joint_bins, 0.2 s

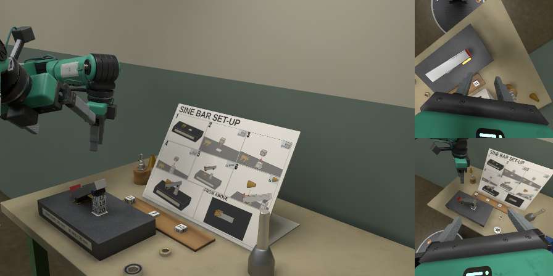R joints 68 40 -36 138 -101 86 13, 450 -77 1148, 43 64 -63, 90 -38 23, 110. L joints 89 53 -79 115 -80 104 -127, 492 246 1001, -13 2 -99, 18 98 0, 52. Torso joints 588. Base. Camera 555 -829 1343, 22 93 -30, 98 -22 2

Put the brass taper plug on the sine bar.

128 128 128 128 128 128 128 255 128 132 126 119 136 131 144 120 128 128 128 128
